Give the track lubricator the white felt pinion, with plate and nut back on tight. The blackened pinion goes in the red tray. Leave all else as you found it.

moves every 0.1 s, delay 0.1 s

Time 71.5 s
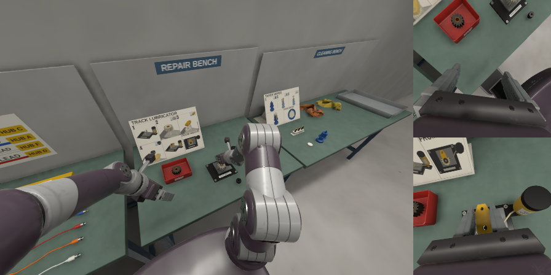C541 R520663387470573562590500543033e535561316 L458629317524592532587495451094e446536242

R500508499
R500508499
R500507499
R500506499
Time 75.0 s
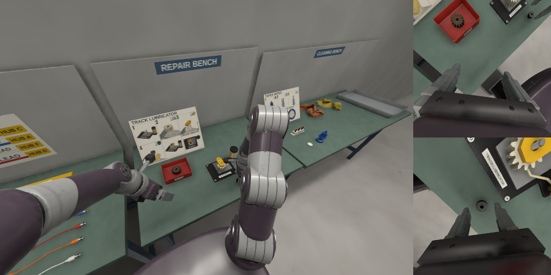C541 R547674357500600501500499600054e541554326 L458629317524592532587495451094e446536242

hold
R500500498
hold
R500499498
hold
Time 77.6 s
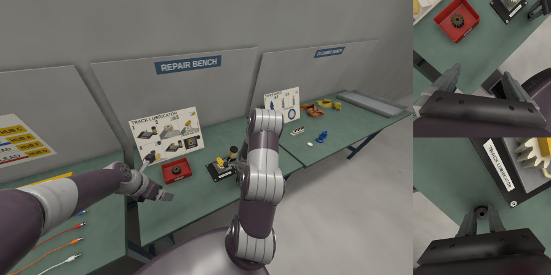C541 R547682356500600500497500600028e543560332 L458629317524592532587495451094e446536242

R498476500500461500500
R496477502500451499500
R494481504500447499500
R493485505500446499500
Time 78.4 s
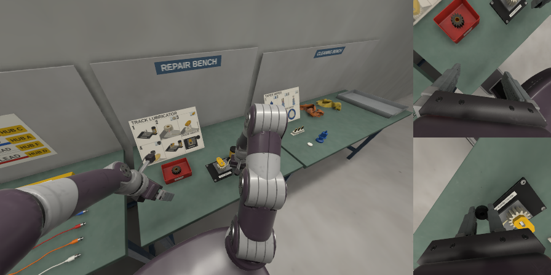C541 R543668361500600499400500509028e538551324 L458629317524592532587495451094e446536242

R489490509500447500500
R489490510500446500500
R488492510500446500500
R488493510500446500500
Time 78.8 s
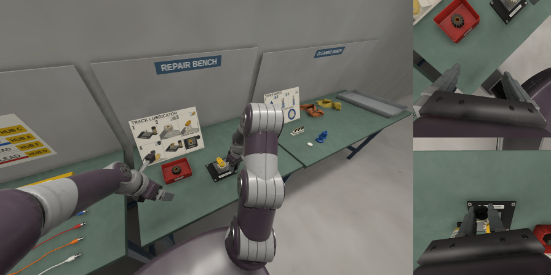C541 R538664365500600499425500434028e536551323 L458629317524592532587495451094e446536242

R488494510501446500500
R489496510501446500500
R489497510500447500500
R488497510500447500500
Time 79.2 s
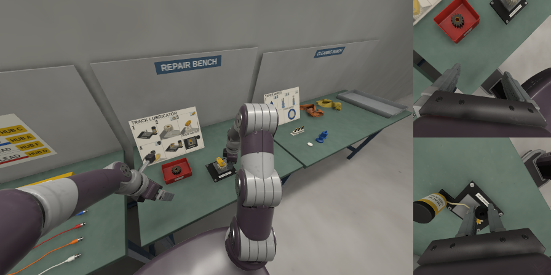C541 R533662370500600499497499400028e533551324 L458629317524592532587495451094e446536242

R488498510500446500500
R488498510501446500500
R488499511501446500500
R488499510500448500500
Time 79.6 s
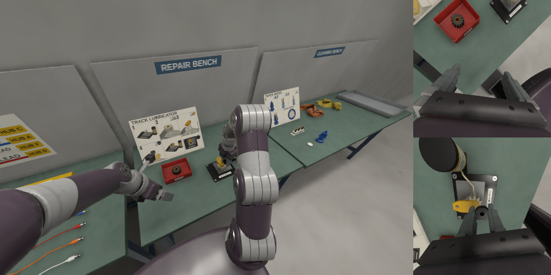C541 R528662375500600499570499429028e530553327 L458629317524592532587495451094e446536242

R490499508500457500500
R492499506501468500500
R496499502501483500500
R499499500500495500500
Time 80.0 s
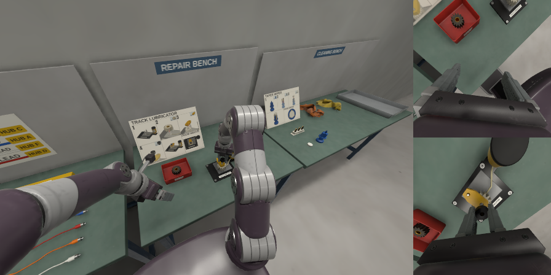C541 R524662379501600499598499479028e528555329 L458629316524592532587495451094e446536242

hold
hold
R500500499
R501502499500500501500
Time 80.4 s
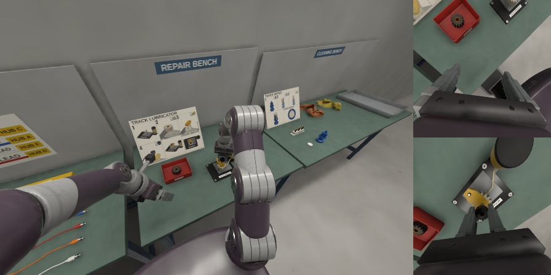C541 R524662379501600499598499481028e528556329 L458629317524592532587495451094e446536242

R501504499
R500506498
R500507498
R500507499
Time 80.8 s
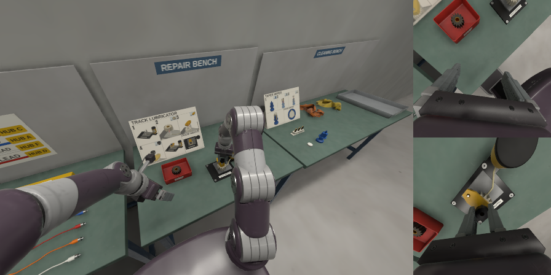C541 R524665379500600499598500481028e528557331 L458629317524592532587495451094e446536242

R500505499
R500505499
hold
R501500500
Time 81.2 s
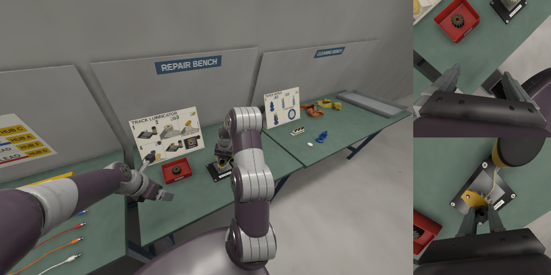C541 R524667379500600499598500481028e528558332 L458629317524592532587495451094e446536242

hold
hold
R501500500501523500500
R501500500501546500500
R501500500500554500500
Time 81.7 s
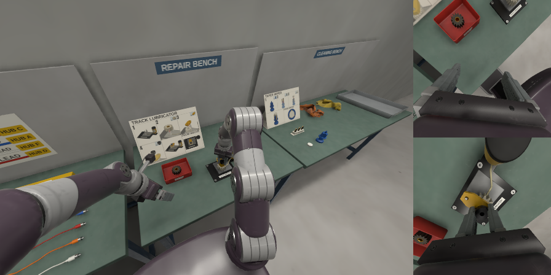C541 R524667379500600499591500459028e528558332 L458629317524592532587495451094e446536243

R501500500500555500500
R501500500500556500500
R501500500500556500500
R501500500500556500500
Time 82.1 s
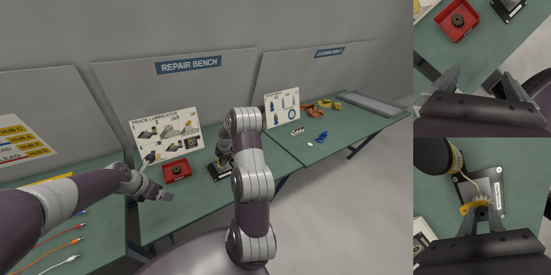C541 R524667379500600499532499405028e528558332 L458629317524592532587495451094e446536243

R501500500500555500500
R501500500500555500500
R501500499500556500500
R501500499500556500500
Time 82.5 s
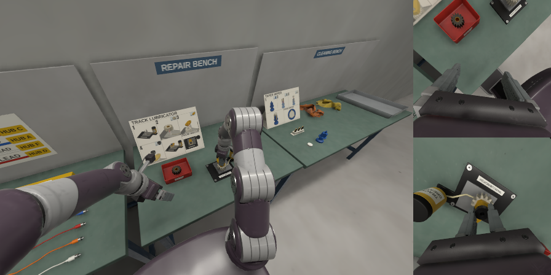C541 R524667379500600499452499412028e528558332 L458629317524592532587495451094e446536242

R501500499500555500500
R501500499500556500500
R501500499500556500500
R501500499500555500500
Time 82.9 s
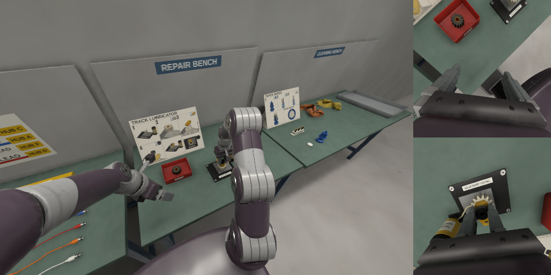C541 R524667379500600499403500477028e528558332 L458629317524592532587495451094e446536242

R501500499500555500500
R501500499500556500500
R501500499500556500500
R501500499500555500500e500498503 Le500501500
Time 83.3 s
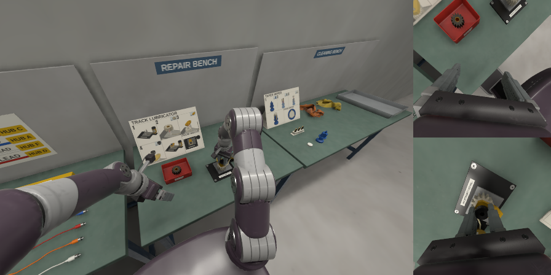C541 R524667379500600499423501564028e528559332 L458629317524592532587495451094e446536242

R501500499500555500500
R501500499500555500500
R501500499500555500500
R501499499500556500500
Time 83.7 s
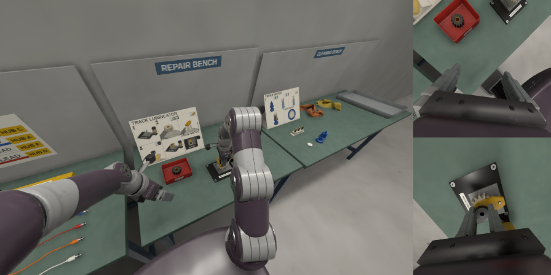C541 R524667379500600499485501599028e528558333 L458629317524592532587495451094e446536242

R501499499500556500500
R501499499500555500500
R501499500500555500500
R501499500500555500500
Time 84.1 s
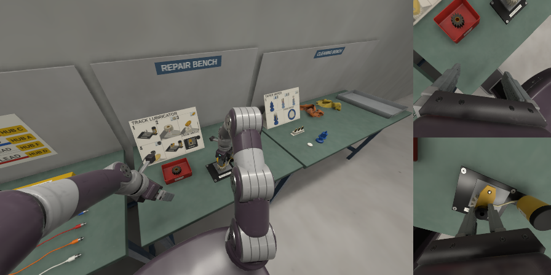C541 R524667379500600499563501578028e528558332 L458629317524592532587495451094e446536242

R501499500500552500500
R501499500500533500500
hold
R501499500500502500500
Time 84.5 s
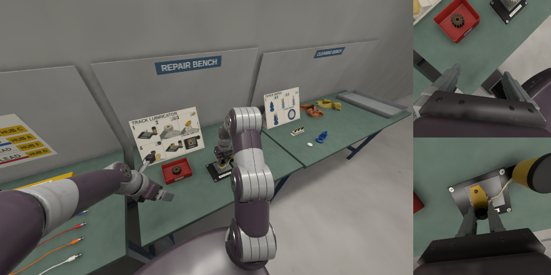C541 R524667379500600499596500529028e528558332 L458629317524592532587495451094e446536242

hold
hold
R500499499
hold
hold
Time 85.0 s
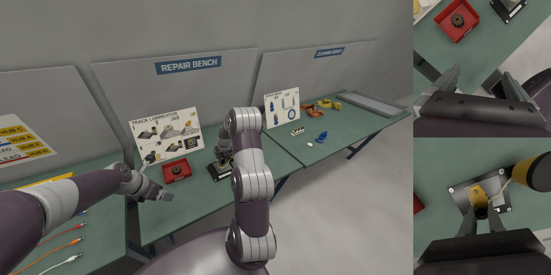C541 R524667379500600499596500529028e528558332 L458629317524592532587495451094e446536242

hold
R501499499500477500515
R501499500500453500508
R501499500500445500500
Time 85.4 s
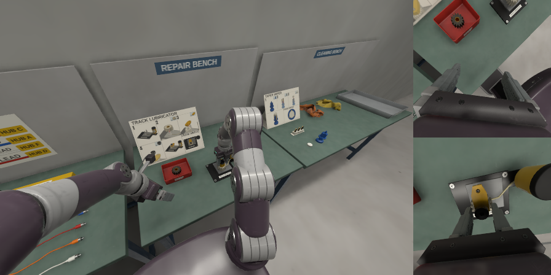C541 R524667379500600499586500550043e528558332 L458629317524592532587495451094e446536242

R500499499500445500500
R500499499500444500500
R499499499500444500500
R500499499500445500500
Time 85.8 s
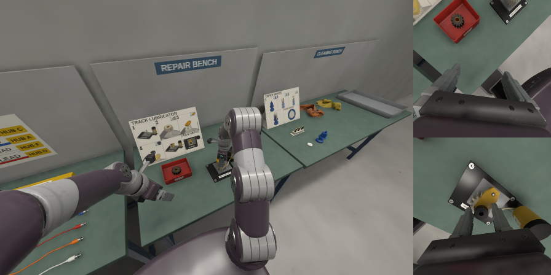C541 R524668379501600499510501600037e528559332 L458629317524592532587495451094e446536242

R500499499500445500500
R500499498500444500500
R500499498500444500500
R500499499500445500500
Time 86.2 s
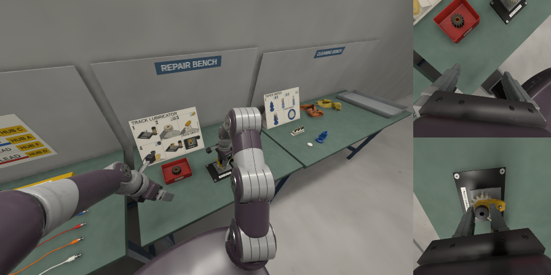C541 R524668379501600499441501580036e528559332 L458629317524592532587495451094e446536242

R500499499500445500500
R500499499499445500500
R500498499499445500500
R500499499500444500500
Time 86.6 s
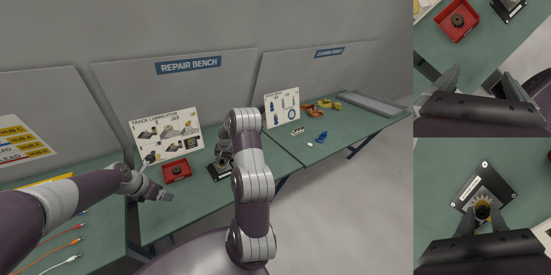C541 R524668379500600499400500500036e528559332 L458629317524592532587495451094e446536242

R500499499500444500500
R500499498500445500500
R500499498500445500500
R500499499500445500500
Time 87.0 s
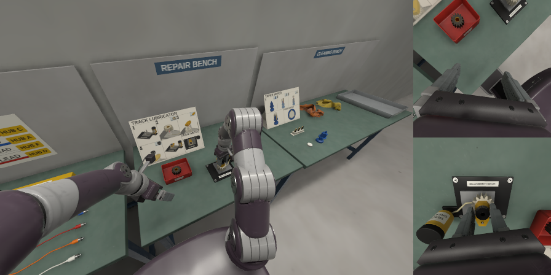C541 R524668379500600499426500433036e528559332 L458629317524592532587495451094e446536242

R500499499500445500500
R500499499500444500500
R500499499501444500500
R500499499501445500500
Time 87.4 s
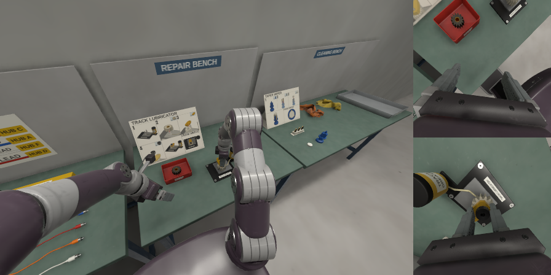C541 R524668379500600499501499400036e528559332 L458629317524592532587495451094e446536242

R500499499500445500500
R500498499500444500500
R500498499500445500500
R500499499500445500500
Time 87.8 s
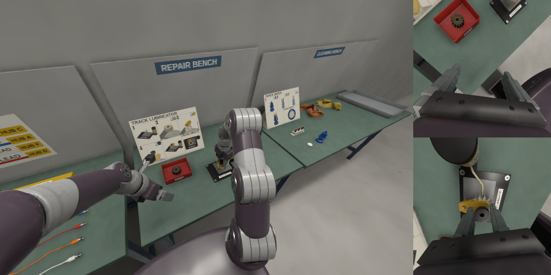C541 R524668379500600499581499441036e528559332 L458629317524592532587495451094e446536242

R499499499500449500464
R499499498500475500500
R500499498501504500500
R501499498501517500500
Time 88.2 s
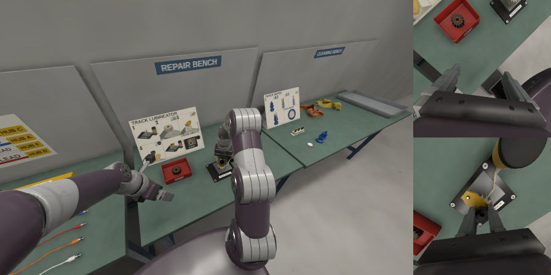C541 R524668379500600499597500476028e528559331 L458629316524592532587495451094e446536242

R501499498500519500500
R500499498500519500500
R500499498500522500500
R500499498500535500500
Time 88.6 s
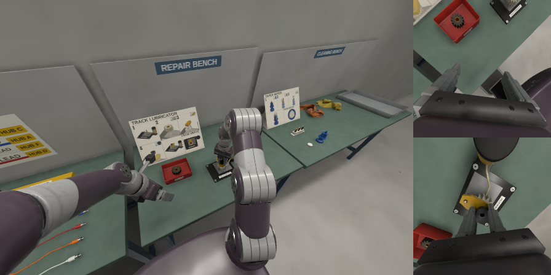C541 R524668379500600499586499449028e528559331 L458629316524592532587495451094e446536242

R500499498500548500500
R500499498500554500500
R500499499500556500500
R500499499500555500500
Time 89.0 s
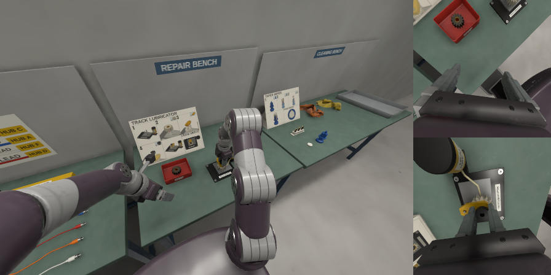C541 R524668379501600499536499407028e528559332 L458629316524592532587495451094e446536242

R500499499501555500500
R500499499501556500500
R500499500500556500500
R500499500501555500500
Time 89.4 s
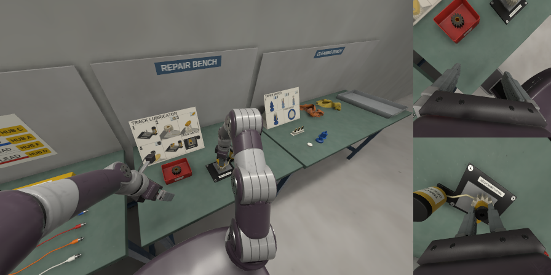C541 R524668378501600499455499411028e528559332 L458629317524592532587495451094e446536242

R500499500501555500500
R500499501501556500500e500497503 Le500501500
R500498501501556500500
R500498501501555500500
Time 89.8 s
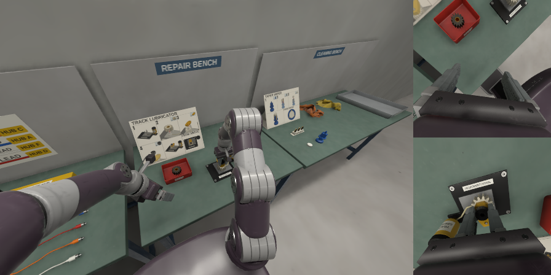C541 R524668378500600499401500484028e528559333 L458630317524592532587495451094e446537242

R501498501501555500500
R501498501501555500500
R501498501500556500500
R502498501500556500500
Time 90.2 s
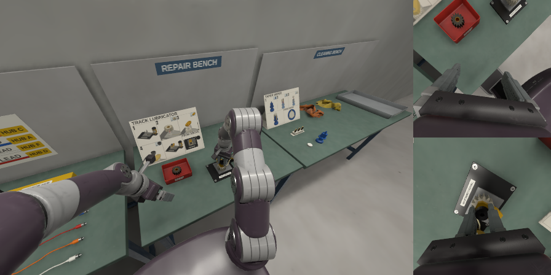C541 R524668378500600498416501554028e528559332 L458630317524592532587495451094e447537242

R502498501501555499500
R502498500501555499500
R502498500500556499500
R502498500500556500500
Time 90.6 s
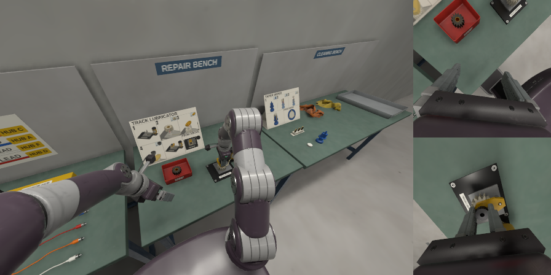C541 R524668378500600499484501599028e528559332 L458630317524592532587495451094e447537242

R502498500500555500500
R502498499500555499500
R502498499500555499500
R502498499500556500500
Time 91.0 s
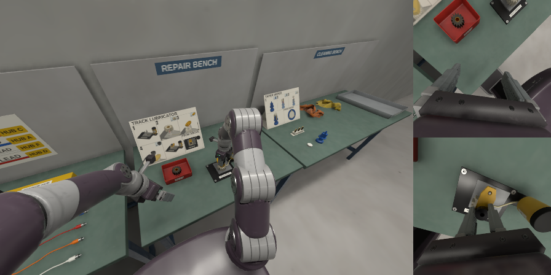C541 R524668379500600499570501571028e528559332 L458630316524592532587495451094e446537242

R502498499500552500500
R502498498500532500500
R502498498500511500500
hold
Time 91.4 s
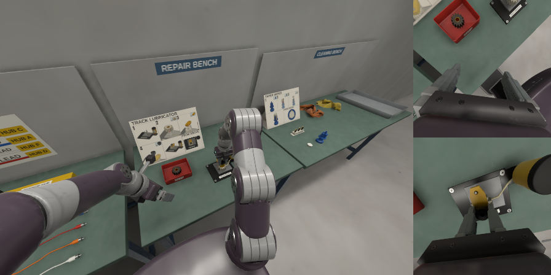C541 R524668379500600499596501529028e528559332 L458630316524592532587495451094e447537242

hold
R500499499500500500500
hold
hold
hold
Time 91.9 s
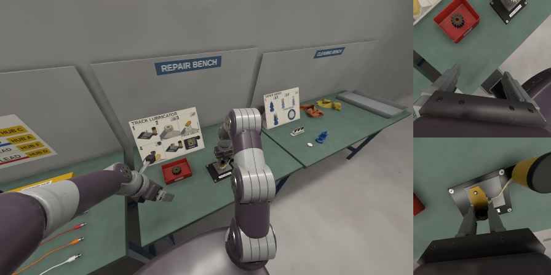C541 R524668379500600499596501528028e528559332 L458630316524592532587495451094e446537242

R500499499500500500500
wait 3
R501498499500476500515
R501498498500453500508
R501498498500445500500
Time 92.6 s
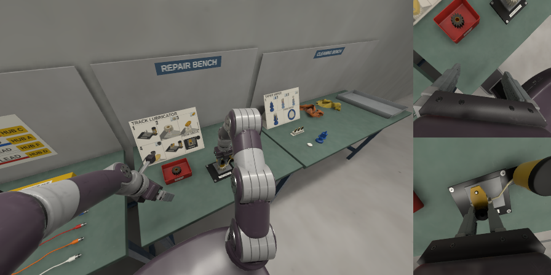C541 R524668379500600499591501541040e528559332 L458630317524592532587495451094e446537242

R500499498500444500500
R500499499500444500500
R500499499500445500500
R500499498500445500500
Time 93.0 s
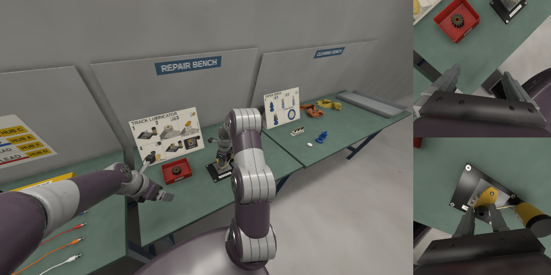C541 R524668379500600499530501595036e528559332 L458630317524592532587495451094e446537242

R500499498500444500500
R500499499500444500500
R500498499500445500500
R500498499500445500500
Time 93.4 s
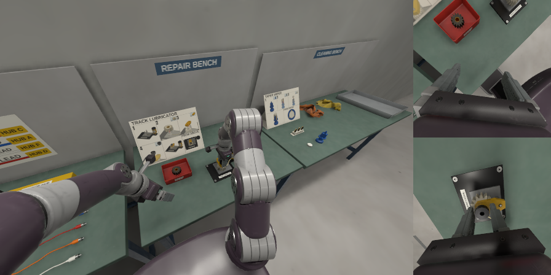C541 R524668379500600499441501581036e528559332 L458630317524592532587495451094e446537242

R500499499500445500500
R500499499500445500500
R500499499500444500500
R500499499500444500500
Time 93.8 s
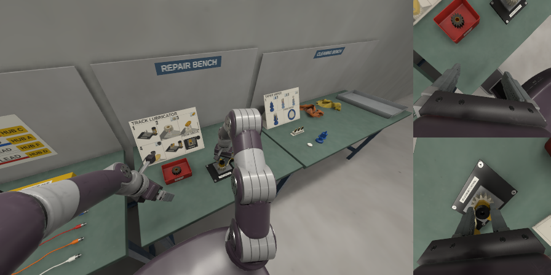C541 R524668379500600499401501510036e528559332 L458630317524592532587495451094e446537242

R500499499500445500500
R500499499500445500500
R500499499500445500500
R500499499500445500500
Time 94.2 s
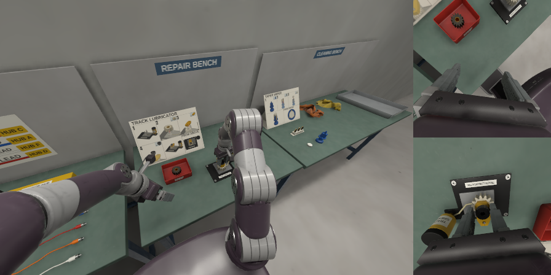C541 R524668379500600499419500441036e528559332 L458630317524592532587495451094e446537242

R500499499500444500500
R500499498500444500500
R500499498501445500500
R500499499501445500500
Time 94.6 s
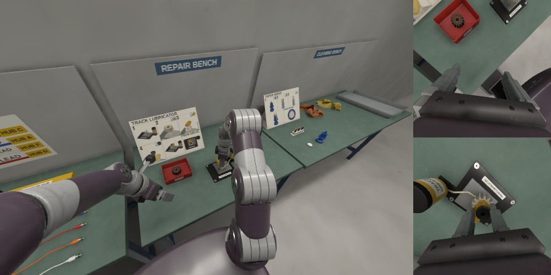C541 R524668379500600499500499400036e528560332 L458630317524592532587495451094e446537242

R500499499500444500500
R499499499500444500500
R500499499500447500500
R500498499501461500500
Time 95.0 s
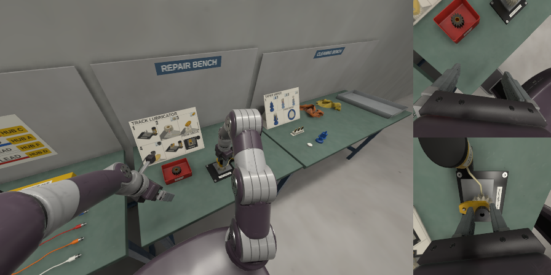C541 R524668379500600499567499426036e528560332 L458630317524592532587495451094e446537242

R500498499501474500500
R500499498500480500500
R500499499500482500500
R500499499500483500500
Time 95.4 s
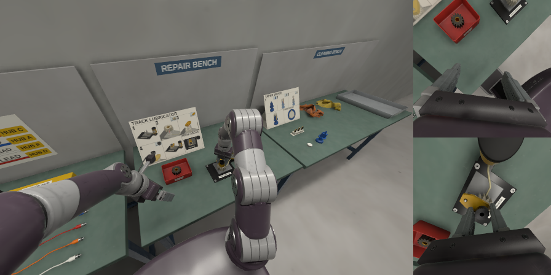C541 R524668379500600499594500465036e528560332 L458630317524592532587495451094e446537242

R500499499500485500464
R500499499500497500500
R500499499500511500500
R500499498500518500500
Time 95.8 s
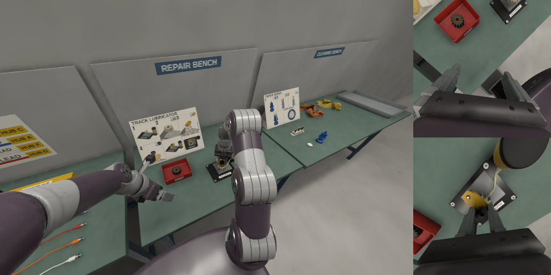C541 R524668379500600499598500482028e528560332 L458630317524592532587495451094e446537242

R500499498500519500500
R500499498500519500500
R500499498500521500500
R500499498500534500500
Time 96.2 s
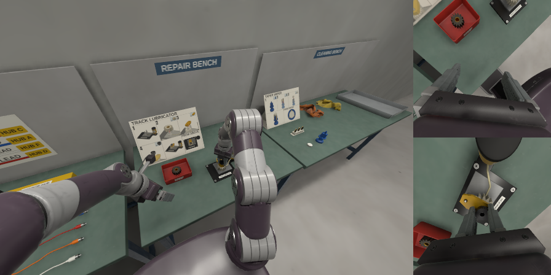C541 R524668379500600499588500452028e528560331 L458630316524592532587495451094e446537242

R500499499500548500500
R500499499500554500500
R500499499500555500500
R500499499500555500500
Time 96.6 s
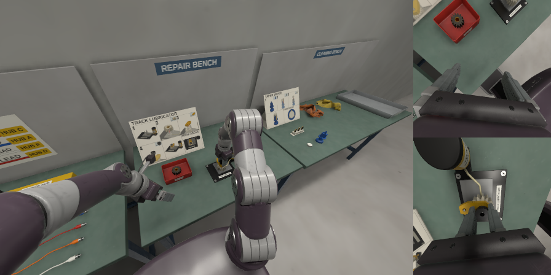C541 R524668379500600499545499411028e528560332 L458630316524592532587495451094e446537242

R500499499500555500500
R500499499500556500500
R500499500500556500500
R500499500500555500500
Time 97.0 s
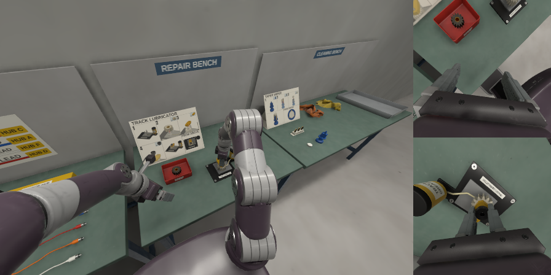C541 R524668379500600499464499407028e528560331 L458630317524592532587495451094e446537242

R500499500500555500500
R500498500500556500500
R500498500500556500500
R500498501500555500500
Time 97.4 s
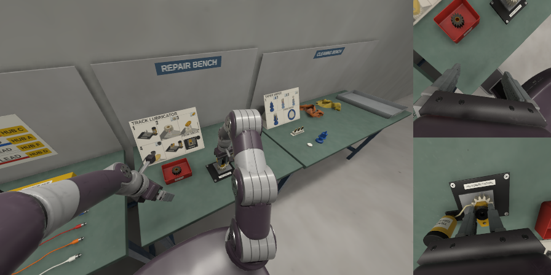C541 R524668378500600499407500464028e528560331 L458630317524592532587495451094e446537242

R501498501500555500500
R501498501500556500500
R501498501501556500500e500497503 Le500501500
R501498501501555500500
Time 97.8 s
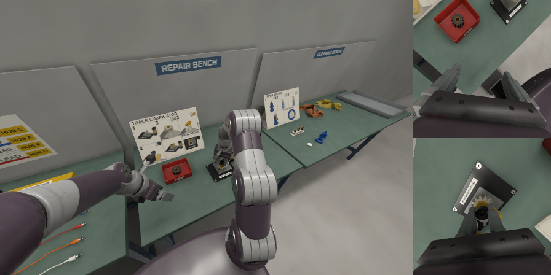C541 R524668379500600498411501545028e528560332 L458630317524592532587495451094e447537242

R502498500501556499500
R502498500500556499500
R502498500500555500500
R502498500500555500500
